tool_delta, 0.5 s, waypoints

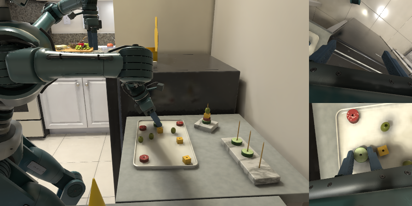R 13 401 863, 48 87 8, 17 0 -99, 32. L -286 122 1098, 0 100 0, -40 0 92, 110. Base. Camera 430, 0 35 94, 100 0 0

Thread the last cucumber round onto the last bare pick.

R553550456500500500499 L500500500 B500500500
